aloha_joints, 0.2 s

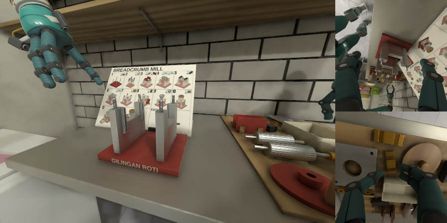R joints 64 106 -76 67 -63 78 -2, 332 -686 76, 1 5 -100, -92 40 1, 36, tips 0 -27 145, 12 26 147, -12 26 146. L joints 92 42 -49 68 -75 98 33, 531 69 196, -13 -41 -90, 96 -28 -1, 126, tips 0 75 146, 12 -74 147, -12 -74 147. Torso joints 481. Base. Head -20 14. Camera 196 -32 186, 91 -33 -24, -34 -94 0
[1.598, 0.726, -0.859, 1.180, -1.313, 1.712, 0.573, 1.00, 0.000, 0.075, 0.146, 0.012, -0.074, 0.147, -0.012, -0.074, 0.147, 1.115, 1.849, -1.332, 1.173, -1.100, 1.359, -0.037, 0.29, 0.000, -0.027, 0.145, 0.012, 0.026, 0.147, -0.012, 0.026, 0.146, 0.481, 0.000, 0.000, 0.000, -0.349, 0.245]

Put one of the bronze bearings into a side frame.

[1.598, 0.726, -0.859, 1.181, -1.313, 1.712, 0.573, 1.00, 0.000, 0.075, 0.146, 0.012, -0.074, 0.146, -0.012, -0.073, 0.147, 1.069, 1.828, -1.352, 1.179, -1.084, 1.282, -0.056, 0.28, 0.000, -0.027, 0.145, 0.012, 0.025, 0.146, -0.012, 0.025, 0.146, 0.481, 0.000, 0.000, 0.000, -0.349, 0.244]
